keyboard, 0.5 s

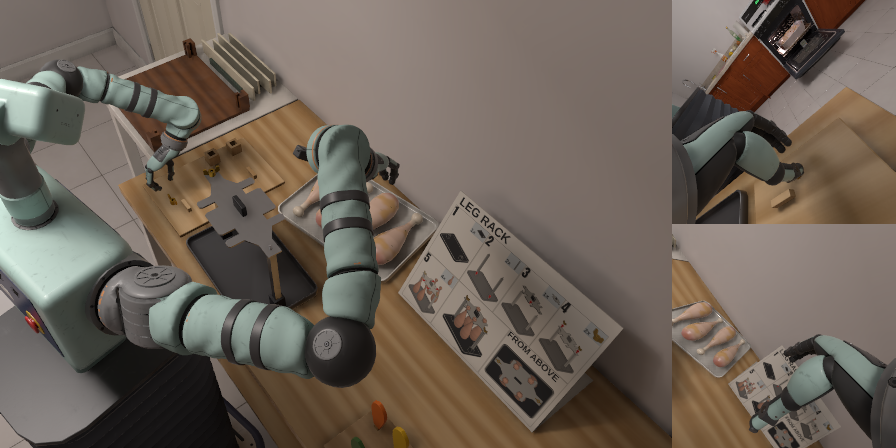R 57 813 743, 0 100 0, 67 0 74, 81, tips 13 -10 103, 18 89 104, 3 90 105. L -453 1194 1132, 0 100 1, 72 0 70, 27, tips 13 -20 104, 17 -59 105, 3 -59 105. Base. Camera 1262, 0 77 64, 100 0 0

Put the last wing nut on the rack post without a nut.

L> d12 s17
